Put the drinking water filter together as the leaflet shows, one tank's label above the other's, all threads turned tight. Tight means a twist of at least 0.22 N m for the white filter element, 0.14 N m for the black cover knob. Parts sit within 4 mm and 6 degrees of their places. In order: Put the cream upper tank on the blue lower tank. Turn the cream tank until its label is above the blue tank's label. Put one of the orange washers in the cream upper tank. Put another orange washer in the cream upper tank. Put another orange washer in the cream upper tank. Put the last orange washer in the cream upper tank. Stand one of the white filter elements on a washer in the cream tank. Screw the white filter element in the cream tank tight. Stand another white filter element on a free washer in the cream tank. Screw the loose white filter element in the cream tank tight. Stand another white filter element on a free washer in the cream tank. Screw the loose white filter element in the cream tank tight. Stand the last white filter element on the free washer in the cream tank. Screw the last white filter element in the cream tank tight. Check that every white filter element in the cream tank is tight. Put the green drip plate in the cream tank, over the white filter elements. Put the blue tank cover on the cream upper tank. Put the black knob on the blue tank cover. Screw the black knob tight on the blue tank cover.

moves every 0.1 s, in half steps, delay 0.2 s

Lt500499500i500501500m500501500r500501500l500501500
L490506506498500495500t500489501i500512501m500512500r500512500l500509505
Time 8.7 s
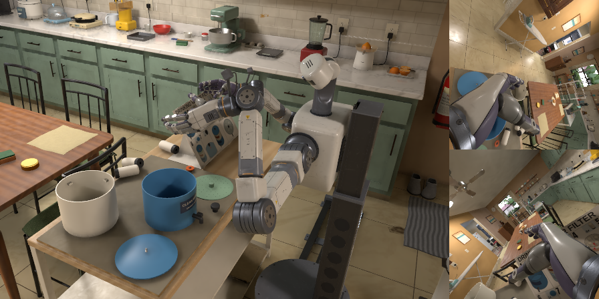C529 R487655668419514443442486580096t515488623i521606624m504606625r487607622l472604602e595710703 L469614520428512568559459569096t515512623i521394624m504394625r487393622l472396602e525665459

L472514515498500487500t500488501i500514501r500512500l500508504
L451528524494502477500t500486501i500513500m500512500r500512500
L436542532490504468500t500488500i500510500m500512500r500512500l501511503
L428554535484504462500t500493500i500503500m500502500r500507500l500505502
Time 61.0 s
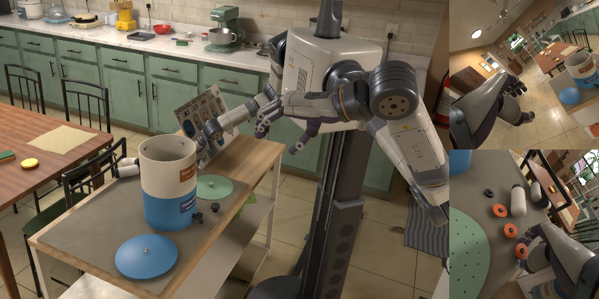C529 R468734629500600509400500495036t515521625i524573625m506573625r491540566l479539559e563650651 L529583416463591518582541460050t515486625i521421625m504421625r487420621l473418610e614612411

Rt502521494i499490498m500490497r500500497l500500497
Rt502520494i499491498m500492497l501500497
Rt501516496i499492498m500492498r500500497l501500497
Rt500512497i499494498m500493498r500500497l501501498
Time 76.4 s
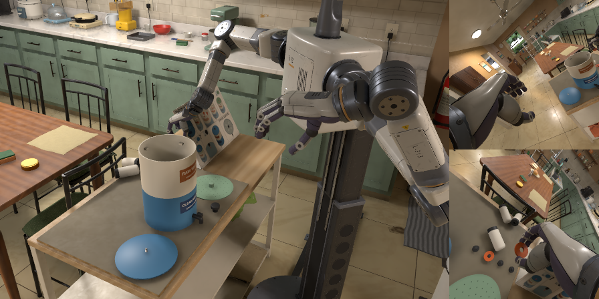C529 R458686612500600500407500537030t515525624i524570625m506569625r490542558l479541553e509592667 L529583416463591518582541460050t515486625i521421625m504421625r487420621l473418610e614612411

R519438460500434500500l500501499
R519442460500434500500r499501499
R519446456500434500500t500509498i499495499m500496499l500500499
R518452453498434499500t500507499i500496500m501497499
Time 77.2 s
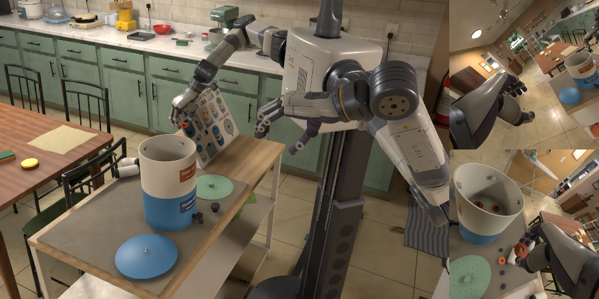C529 R466662595500600500415500447030t515524624i524570625m506569625r489543556l478542551e527588676 L529583416463591518582541460050t515486625i521421625m504421625r487420621l473418610e614612411

R512474438500432500500t500502500i500499500r500499504l500499503
R510480438500432500500l500499503e437486469 Le500500500
R507486434498430499500r500499503
R504488432500432500500m500499500l501500502
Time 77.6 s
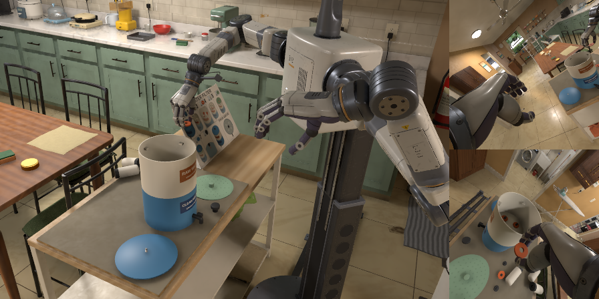C529 R468655584500600500450500414032t515524625i524571626m506570625r490541560l479540554e521587673 L529583416463591518582541460050t515486625i521421625m504421625r487420621l473418610e614612411

R503496429501432498500t500502500r500499502l501500502
R501500428500432500500
R497506428498434499500t500501499r500500501
R493510431500438500500r500500501l500500501
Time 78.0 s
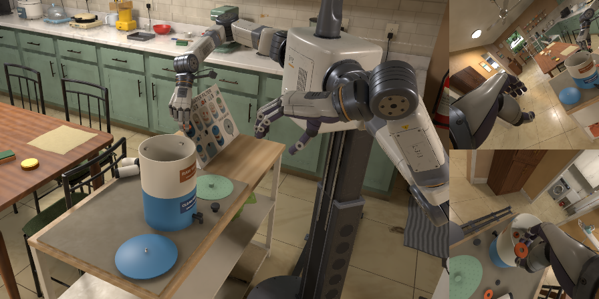C529 R470653568500600501502501400032t515523625i524571626m506570626r490540563l479540557e501584660 L529583416463591518582541460050t515486625i521421625m504421625r487420621l473418610e614612411

R493512440500448500500e434508423
R493512453500462500500e453502439
R495508470498476499500t501504499
Rt501506499i499498499m500498499r500500499l501500499
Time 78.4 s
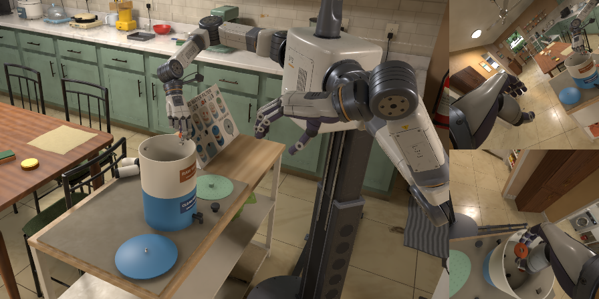C529 R468655556500600501538501407032t515523624i524571626m506570626r490540564l479539558e489585648 L529583416463591518582541460050t515486625i521421625m504421625r487420621l473418610e614612411

R501500498499498502500t501507499i499497499r500500497l500500498
Ri499496499m500497499
Rt500509499i499495499m500496499r500500497l501500498
R499506502r500500497l501501498
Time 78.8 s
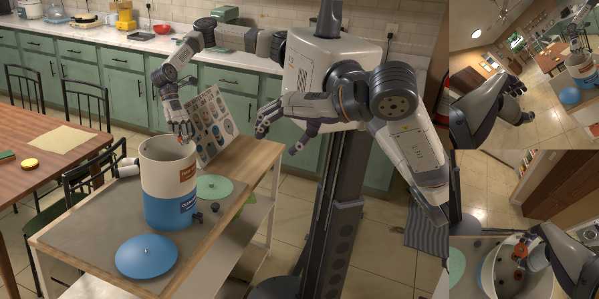C529 R468656552500600500548500412031t515524624i524571625m506570625r490540562l478540557e486585643 L529583416463591518582541460050t515486625i521421625m504421625r487420621l473418610e614612411

R498528499t500508499l501501498
R500554500t500506499i500496499m500497499r500501497l500501498
R500578500t500504499i500497499m500498499l500501498
R499592502t500503500i500498500r500501500l500500499e491540482
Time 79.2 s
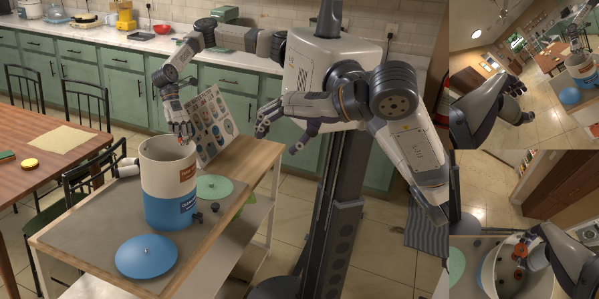C529 R468659552500600500547500412030t515525624i523570625m506569625r490540559l479540554e485588642 L529583415463591518582541460050t515486625i521421625m504421625r487420621l473418610e614612411

R496596503t500503500m500499500r500501502l500499501e490538479
R495588506500500500500t500502500i500499500r500500503l501499502
R495572504m499500500r500500503l501499503
R497560505
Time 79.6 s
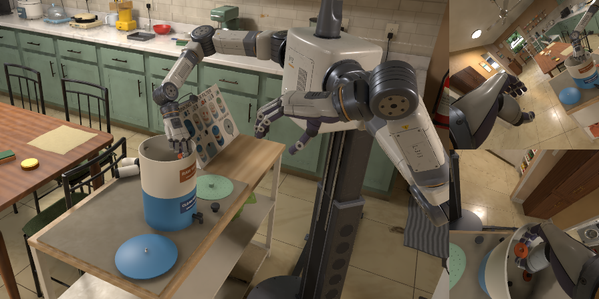C529 R468675553500600500547500412031t515524625i524570625m506569625r490541559l478540553e484594640 L529583416463591518582541460050t515486625i521421625m504421625r487420621l473418610e614612411

R497548501t500502499r500499502l500500502
R499542502m501500500r500499502l500500502
R500526500
Rm501499500
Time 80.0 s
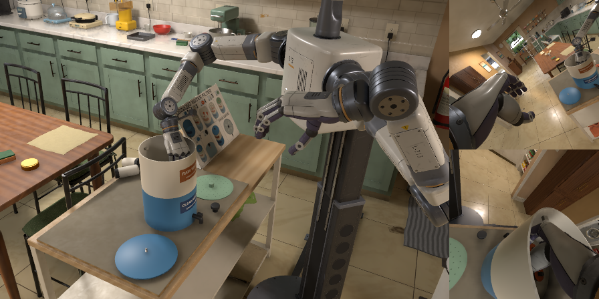C529 R467688553500600500548500412032t515524625i524571625m505570625r490541562l479539556e483601637 L529583416463591518582541460050t515486625i521421625m504421625r487420621l473418610e614612411

Rt501506499i499497499m500497499r500500499l500500499
Rt501507499r500501498l500500498
Rr500500497
R500502500t500508499i500496500m500497499r500500497l501501498
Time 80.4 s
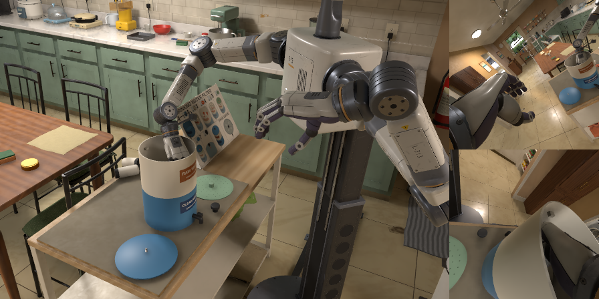C529 R467692553500600500547500412031t515524624i524571625m506570625r490540563l479539557e483603636 L529583416463591518582541460050t515486625i521421625m504421625r487420621l473418610e614612411

R501508498r500500497l501501498
R501514498501498498500l501501498
R501516498t500505499i499497499m500498499r500501498l500501498
R500514500t500503499l500500499
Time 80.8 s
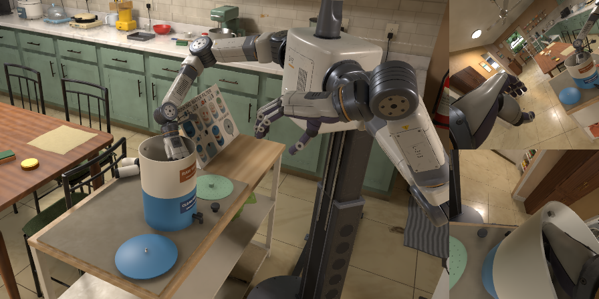C529 R467692553500600500547500412030t515525624i524571625m506569625r490541560l479540555e483603636 L529583416463591518582541460050t515486625i521421625m504421625r487420621l473418610e614612411

Ri500498500m500499500r499501501l500500501
Rt500502499r499500502l500499502
Rt501504500r500500503l500499502
Rt501503500
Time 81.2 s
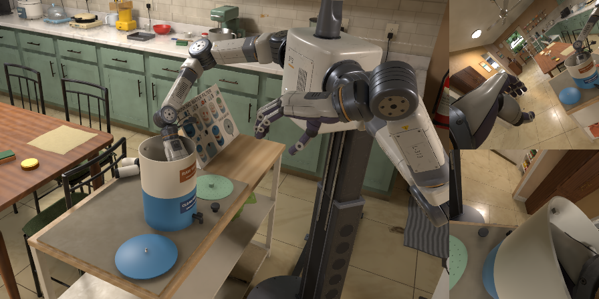C529 R467695553501600500548500412031t515524624i524571626m506570625r490542559l479541554e483605635 L529583416463591518582541460050t515486625i521421625m504421625r487420621l473418610e614612411

Rt500502500i499499500m500499500r500500501
Rt500501500i500499500m500499500r500500499
Rt500499500i500501500m500501500l500501499
Rt500497500i500503500m500503500
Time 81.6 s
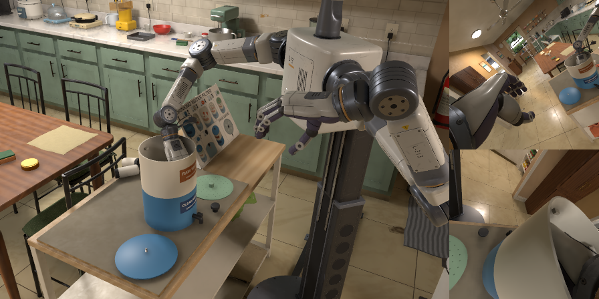C529 R467695553501600500548500412031t515524625i524571626m506570625r490541561l478540555e483605635 L529583416463591518582541460050t515486625i521421625m504421625r487420621l473418610e614612411

Rt500495500i500505500m500505500
Ri500505500l500500501
Ri500502500m500503500r500500502
Rr500498503l500500502
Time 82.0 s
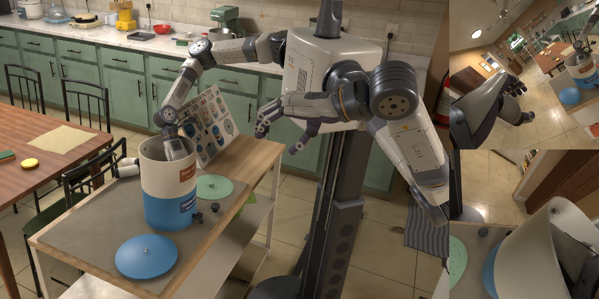C529 R467695553501600500548500412037t515521625i524574626m506573625r490541560l478541554e483605635 L529583416463591518582541460050t515486625i521421625m504421625r487420621l473418610e614612411

R500496500r500498503e496488498
R501476498r500499503l500500502e496478503
R502450496
R504434497501502503500r500501502l501499503
